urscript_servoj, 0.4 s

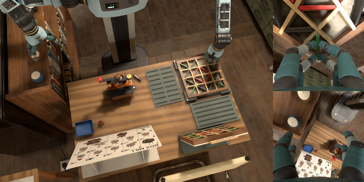R joints 97 102 -65 129 -70 115 91, 286 -393 353, 0 0 -100, -50 87 0, 112, tips 19 -66 131, 19 66 131, -19 66 131, -19 -66 131. L joints 68 85 -97 96 82 -66 57, 370 493 40, -6 6 -100, -73 -69 0, 0, tips 19 6 129, 19 -10 130, -19 -8 130, -19 8 130. Torso joints 750. Base. Camera 930 -83 1232, -35 6 -93, 22 97 -2
servoj([1.6843, 1.7822, -1.1353, 2.2471, -1.2268, 2.0035, 1.5865]) # right
rq_move(0) # right
set_thumb([0.019, -0.066, 0.131]) # right
set_index([0.019, 0.066, 0.131]) # right
set_middle([-0.019, 0.066, 0.131]) # right
set_ring([-0.019, -0.066, 0.131]) # right
servoj([1.1939, 1.4884, -1.6995, 1.6724, 1.4273, -1.1442, 0.9881]) # left
rq_move(255) # left
set_thumb([0.019, 0.006, 0.129]) # left
set_index([0.019, -0.010, 0.130]) # left
set_middle([-0.019, -0.008, 0.130]) # left
set_ring([-0.019, 0.008, 0.130]) # left
set_torso([0.750])
set_base([0.000, 0.000, 0.0000])

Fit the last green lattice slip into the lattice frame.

servoj([1.6838, 1.7812, -1.1356, 2.2461, -1.2275, 2.0035, 1.5865]) # right
servoj([1.1774, 1.5259, -1.7020, 1.6744, 1.4820, -1.0571, 0.9311]) # left
set_thumb([0.019, -0.018, 0.114]) # left
set_index([0.019, 0.031, 0.095]) # left
set_middle([-0.019, 0.033, 0.093]) # left
set_ring([-0.019, -0.032, 0.096]) # left
